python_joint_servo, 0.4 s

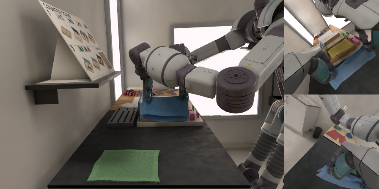R joints 78 36 -73 124 76 -64 -8, 469 77 214, 0 1 -100, 0 100 1, 0, tips 22 41 153, 30 61 154, 6 60 153. L joints 67 38 -48 101 87 -80 -42, 650 83 209, 1 -1 -100, 1 100 -1, 1, tips 22 -43 154, 30 -65 155, 6 -63 154. Torso joints 527. Base. Camera 597 1208 434, 7 -98 -18, -100 -7 -4
right.servo_j([1.357, 0.636, -1.275, 2.169, 1.322, -1.125, -0.139])
right.gripper.move(0.000)
right.move_thumb(0.022, 0.041, 0.153)
right.move_index(0.030, 0.061, 0.154)
right.move_middle(0.006, 0.060, 0.153)
left.servo_j([1.164, 0.670, -0.843, 1.760, 1.516, -1.396, -0.739])
left.gripper.move(0.001)
left.move_thumb(0.022, -0.043, 0.154)
left.move_index(0.030, -0.065, 0.155)
left.move_middle(0.006, -0.063, 0.154)
torso.move(0.527)
base.move(0.000, 0.000, 0.000)

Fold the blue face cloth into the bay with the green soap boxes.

right.servo_j([1.350, 0.698, -1.255, 2.197, 1.358, -1.121, -0.176])
right.move_thumb(0.023, 0.058, 0.148)
right.move_index(0.029, 0.050, 0.149)
right.move_middle(0.006, 0.058, 0.151)
left.servo_j([1.180, 0.628, -0.860, 1.762, 1.489, -1.396, -0.697])
left.gripper.move(0.000)
left.move_thumb(0.023, -0.064, 0.147)
left.move_index(0.029, -0.053, 0.150)
left.move_middle(0.007, -0.058, 0.152)
